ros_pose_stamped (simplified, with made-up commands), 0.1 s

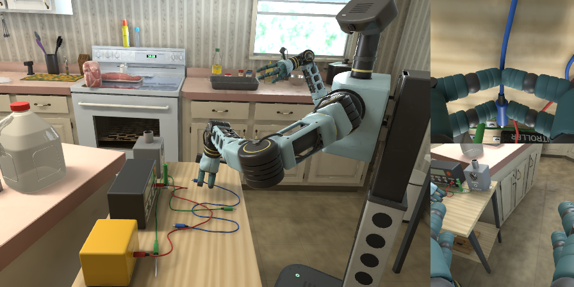R 465 -270 343, 60 72 -36, 76 -65 -4, 112, tips 19 -66 131, 19 66 131, -19 66 131, -19 -66 131. L 458 279 26, 20 3 -98, -49 87 -8, 0, tips 19 5 109, 19 -7 108, -19 -11 107, -19 11 107. Base. Camera -5 1040 567, 45 -81 -39, -87 -50 4
right_pose: {position: {x: 0.4647, y: -0.2696, z: 0.3427}, orientation: {x: -0.754, y: -0.332, z: -0.508, w: 0.252}}
right_gripper: {position: 0.1117}
right_thumb: {thumb_x: 0.0186, thumb_y: -0.0658, thumb_z: 0.1312}
right_index: {index_x: 0.0186, index_y: 0.0657, index_z: 0.1312}
right_middle: {middle_x: -0.0186, middle_y: 0.0657, middle_z: 0.1312}
right_ring: {ring_x: -0.0186, ring_y: -0.0657, ring_z: 0.1312}
left_pose: {position: {x: 0.4577, y: 0.2790, z: 0.0263}, orientation: {x: -0.257, y: 0.961, z: -0.013, w: 0.103}}
left_gripper: {position: 0.0000}
left_thumb: {thumb_x: 0.0186, thumb_y: 0.0054, thumb_z: 0.1086}
left_index: {index_x: 0.0186, index_y: -0.0069, index_z: 0.1085}
left_middle: {middle_x: -0.0186, middle_y: -0.0112, middle_z: 0.1074}
left_ring: {ring_x: -0.0186, ring_y: 0.0108, ring_z: 0.1072}
base: {forward: 0.0000, left: 0.0000, turn_left: 0.000}

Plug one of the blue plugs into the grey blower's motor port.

right_pose: {position: {x: 0.4646, y: -0.2697, z: 0.3427}, orientation: {x: -0.754, y: -0.332, z: -0.508, w: 0.252}}
left_pose: {position: {x: 0.4816, y: 0.2669, z: 0.0530}, orientation: {x: -0.252, y: 0.957, z: -0.025, w: 0.144}}
left_gripper: {position: 0.0004}
left_thumb: {thumb_x: 0.0186, thumb_y: -0.0045, thumb_z: 0.1005}
left_index: {index_x: 0.0186, index_y: 0.0077, index_z: 0.0965}
left_middle: {middle_x: -0.0186, middle_y: 0.0011, middle_z: 0.0986}
left_ring: {ring_x: -0.0186, ring_y: -0.0018, ring_z: 0.0977}
base: {forward: 0.0002, left: 0.0001, turn_left: 0.000}
